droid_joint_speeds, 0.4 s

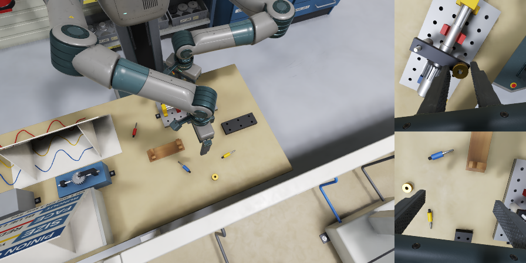R joints 107 4 -116 68 -64 75 -33, 698 11 148, -1 0 -100, -100 3 1, 122. L joints 90 25 -93 124 -92 87 -136, 459 56 95, 0 0 -100, -82 -58 0, 36. Torso joints 657. Camera 960 -148 942, -32 20 -93, 40 92 6

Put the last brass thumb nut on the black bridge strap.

[-0.14, -0.24, -0.02, -0.40, -0.31, 0.06, -1.03, 0.61, 0.15, 0.27, 0.13, 0.12, 0.24, 0.11, -0.13, 0.72, 0.000]
